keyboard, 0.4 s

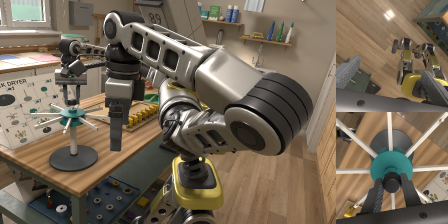R -342 362 910, 0 100 0, -94 0 -35, 31. L -75 243 470, 0 100 0, -4 0 100, 110. Base. Camera 631, 4 37 93, 99 -11 0

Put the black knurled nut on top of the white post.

R> f12 x10
